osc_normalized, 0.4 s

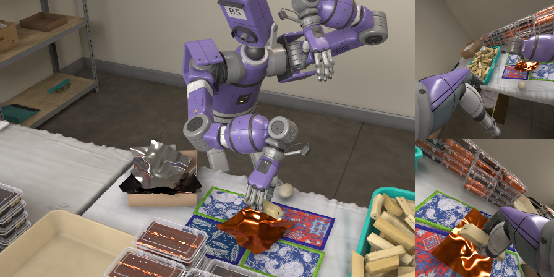R 662 -212 88, 0 0 -100, 50 -86 0, 27, tips 15 25 124, 21 66 126, 4 66 125, -13 65 122. L 395 77 350, 0 0 -100, -100 0 0, 96, tips 15 12 123, 21 -106 124, 4 -106 125, -13 -107 122. Camera 1685 -754 1018, -80 29 -52, 35 94 -1

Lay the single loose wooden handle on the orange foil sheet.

[0.020, 0.037, -0.092, -0.005, 0.007, -0.036, 0.75, -0.009, -0.001, -0.004, 0.000, 0.000, 0.000, 0.000, 0.000, 0.000, 0.004, -0.007, -0.001, 0.000, 0.000, 0.000, 0.000, 0.000, 0.000, -1.00, 0.000, 0.000, 0.000, 0.000, 0.000, 0.000, 0.000, 0.000, 0.000, 0.000, 0.000, 0.000]
